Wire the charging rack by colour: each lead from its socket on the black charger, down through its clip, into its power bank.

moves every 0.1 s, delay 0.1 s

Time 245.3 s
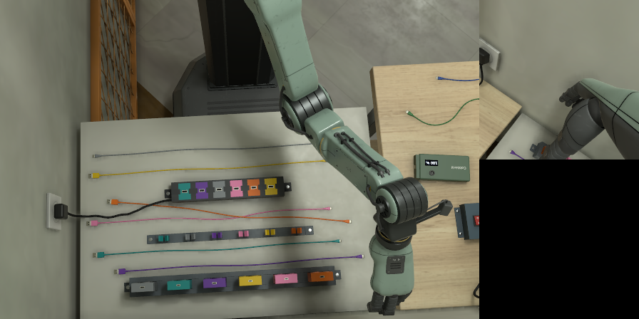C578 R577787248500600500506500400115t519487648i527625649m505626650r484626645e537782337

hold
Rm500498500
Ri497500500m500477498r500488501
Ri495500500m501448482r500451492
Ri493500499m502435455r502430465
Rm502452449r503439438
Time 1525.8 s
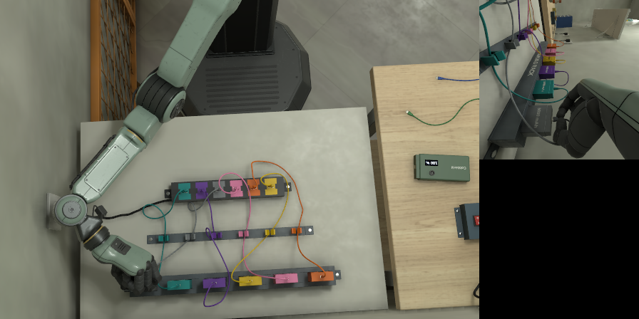C578 R441829235510558419596472491000t519548627i525564631m508554576r486552568e452811351

R500509499501502503500
R500509498500501504500
R499509498500499502500
R499509498501497500500
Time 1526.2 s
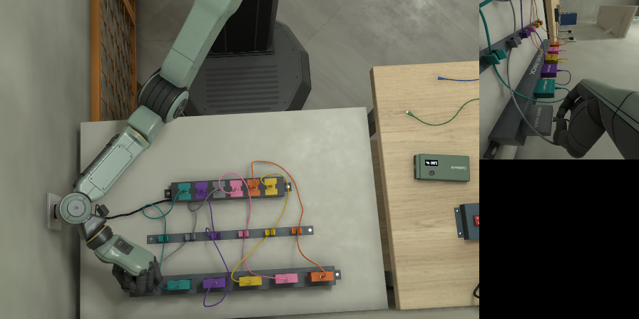C578 R441829235507559419597476490000t519548627i525564631m508554576r486552568e453812351

R498508498501497499500
R497507499500499497500
R497507500500501496500
R497506500500503496500
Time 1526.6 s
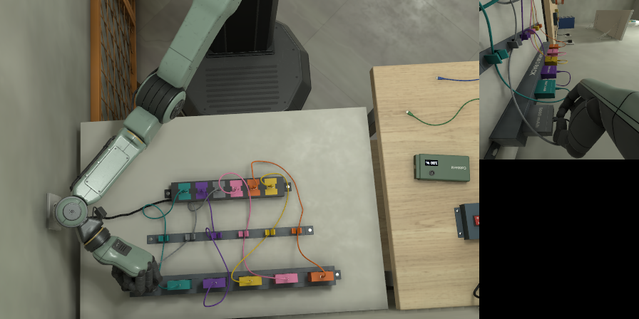C578 R441830235511559420596472492000t519548627i525564631m508554576r486552568e452810351

R498506500500504498500
R498506501
R499506501500500501500
R499506500500499502500
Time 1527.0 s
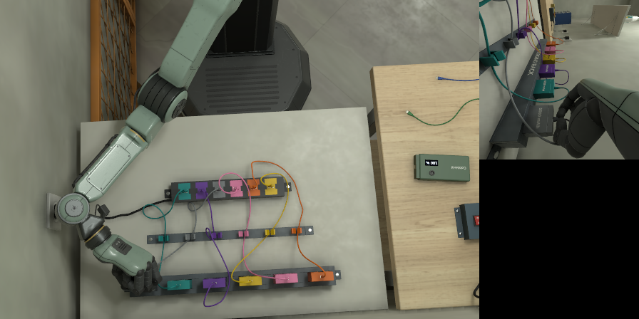C578 R441830235509558419595471489000t519548627i526564631m508554576r486552568e453813352

R499506499500499502500
hold
R499506499501500501500
hold
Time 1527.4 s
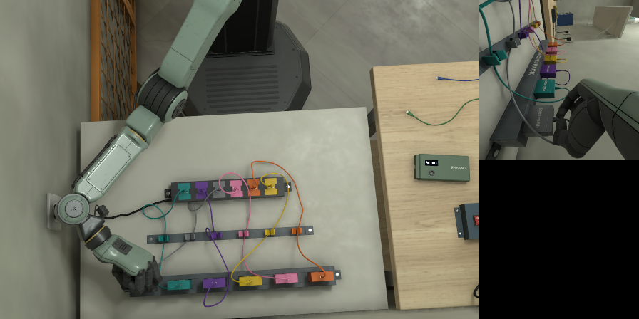C578 R441830235508559419596472490000t519548627i525564631m508554576r486552568e453812351

hold
R499505500
R500504500
R500502500
R500501500
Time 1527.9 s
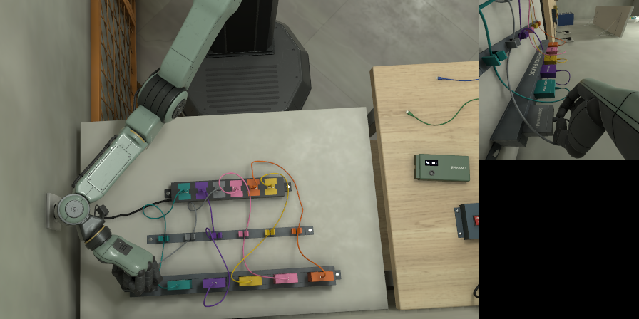C578 R441830235508559420596473490000t519548627i526564631m508554576r486552568e453812352

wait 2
Rt504511494i502488492m500500501
Rt503502498i500497496m500499506r500498505
Rt503491501i499508499m500501509r500497508
Rt503488502i498512500m500499511r500499507
